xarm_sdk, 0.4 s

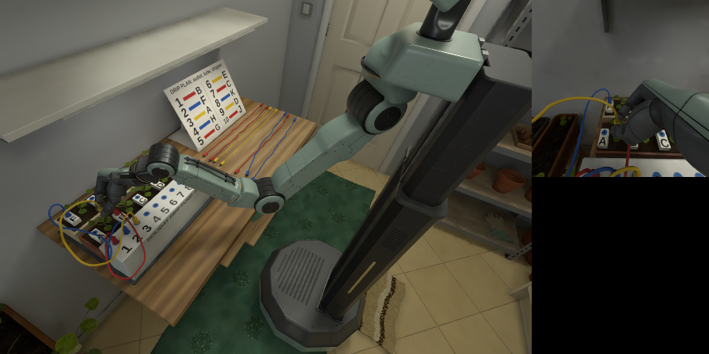R 648 475 989, 15 57 -81, 97 -25 0, 1, tips 21 41 149, 23 68 151, 8 54 76, -14 52 67. Base. Camera 77 675 1613, 27 -64 -72, -88 -47 9
arm.set_servo_cartesian([648.4, 475.0, 988.6, -179.9, -36.3, 75.3])
arm.set_gripper_position(5)
arm.move_thumb(20.8, 41.2, 148.7)
arm.move_index(22.8, 68.3, 150.9)
arm.move_middle(8.2, 53.7, 75.7)
arm.move_ring(-13.6, 51.6, 66.9)
base.move(0.0, 0.0, 0.0)

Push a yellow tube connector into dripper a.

arm.set_servo_cartesian([649.9, 471.6, 984.2, -180.0, -36.3, 75.2])
arm.set_gripper_position(0)
arm.move_thumb(23.0, 56.1, 144.6)
arm.move_index(24.6, 53.0, 145.6)
arm.move_middle(8.2, 53.8, 75.6)
arm.move_ring(-13.6, 51.7, 66.8)
base.move(-0.1, 0.0, 0.0)
